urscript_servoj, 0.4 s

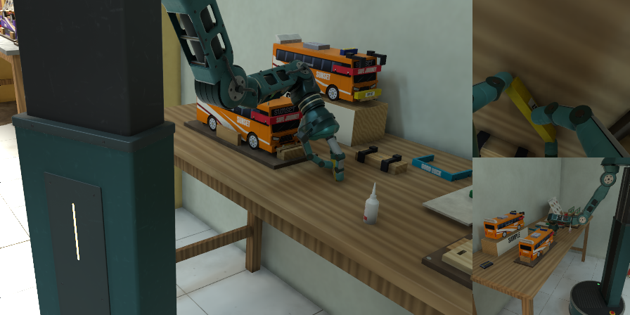R joints 14 19 74 -47 -99 -72, 459 -202 12, 9 -19 -98, 56 82 -11, 82, tips 0 -60 152, -15 -9 137, -62 36 152. Torso joints 725. Base. Camera -679 -536 481, 83 42 -36, 46 -89 3
servoj([0.2488, 0.3395, 1.2938, -0.8217, -1.7287, -1.2619])
rq_move(113)
set_thumb([0.000, -0.060, 0.152])
set_index([-0.015, -0.009, 0.137])
set_middle([-0.062, 0.036, 0.152])
set_torso([0.725])
set_base([0.000, 0.000, 0.0000])

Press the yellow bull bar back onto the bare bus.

servoj([0.2673, 0.3120, 1.4978, -0.7698, -1.8479, -1.1651])
rq_move(138)
set_thumb([0.000, -0.032, 0.149])
set_index([-0.016, -0.009, 0.136])
set_middle([-0.023, 0.016, 0.150])
